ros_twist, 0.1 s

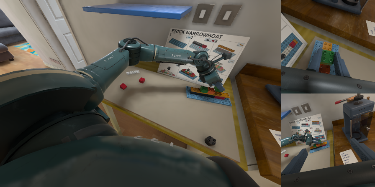R 346 -274 387, 87 33 -38, 34 -94 -5, 110. L 628 -22 94, 34 -70 -62, -90 -44 0, 30. Base. Head 41 47. Camera 89 52 420, 51 45 -73, 66 -75 0

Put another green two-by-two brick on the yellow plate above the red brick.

right_twist: {linear: {x: 0.000, y: 0.000, z: 0.000}, angular: {x: 0.00, y: 0.00, z: 0.00}}
right_gripper: {position: 0.110}
left_twist: {linear: {x: 0.006, y: -0.011, z: -0.066}, angular: {x: 0.00, y: 0.00, z: 0.00}}
left_gripper: {position: 0.001}
cmd_vel: {linear: {x: 0.000, y: 0.000}, angular: {z: 0.00}}
head: {pan: 0.00, tilt: 0.00}
